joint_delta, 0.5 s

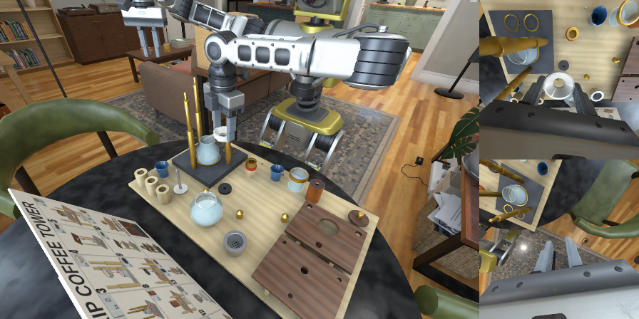R joints 125 70 -99 100 -73 112 -8, 385 -370 1103, 0 0 -100, 65 -76 0, 24. L joints 102 7 -96 87 -78 86 -113, 415 -40 968, 0 1 -100, 22 98 1, 54. Torso joints 377. Base. Camera 792 312 1296, -61 -47 -64, -64 77 4

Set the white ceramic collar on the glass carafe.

L486349500397500488440492 B500500500
